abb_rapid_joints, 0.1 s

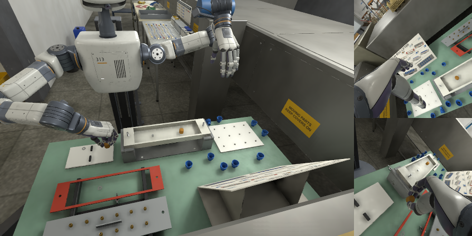R joints 79 34 -73 96 110 -77 -50, 481 -42 146, 0 0 -100, -35 94 0, 14, tips 15 33 124, 24 61 125, 6 62 125, -10 43 55, -22 42 50. L joints 21 103 20 111 103 -89 25, 401 422 401, 0 0 -100, -100 0 0, 96, tips 15 12 123, 21 -106 124, 4 -106 125, -13 -107 122, -28 -104 102. Torso joints 633. Base. Camera 990 97 690, -73 21 -65, 24 97 5
T_ROB_R: MoveAbsJ [78.6,33.7,-73.2,96.4,109.6,-77.3,-50.2], vmax, fine, tool0;
T_ROB_R: g_MoveTo 13.8;
T_ROB_R: Set_thumb [14.9,32.5,123.9];
T_ROB_R: Set_index [23.7,60.8,124.8];
T_ROB_R: Set_middle [5.8,61.9,125.2];
T_ROB_R: Set_ring [-10.5,42.6,55.4];
T_ROB_R: Set_little [-22.1,41.8,50.4];
T_ROB_L: MoveAbsJ [21.4,103.3,19.5,111.1,103.2,-88.7,24.9], vmax, fine, tool0;
T_ROB_L: g_MoveTo 96.0;
T_ROB_L: Set_thumb [15.0,12.0,123.1];
T_ROB_L: Set_index [21.1,-105.7,124.2];
T_ROB_L: Set_middle [4.0,-106.2,125.3];
T_ROB_L: Set_ring [-12.5,-106.9,121.5];
T_ROB_L: Set_little [-28.1,-104.4,102.2];
Set_torso [633.4];
Set_base [0.0,0.0,0.0];

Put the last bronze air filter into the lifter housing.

T_ROB_R: MoveAbsJ [79.0,26.7,-74.6,97.5,106.1,-73.6,-42.9], vmax, fine, tool0;
T_ROB_R: g_MoveTo 0.0;
T_ROB_R: Set_thumb [16.0,45.5,119.4];
T_ROB_R: Set_index [22.7,55.1,122.9];
T_ROB_R: Set_middle [5.6,55.3,122.5];
T_ROB_R: Set_ring [-10.7,42.9,55.1];
T_ROB_R: Set_little [-21.5,41.4,50.7];
T_ROB_L: MoveAbsJ [21.6,102.9,19.4,111.3,103.0,-88.8,25.0], vmax, fine, tool0;
Set_torso [634.5];
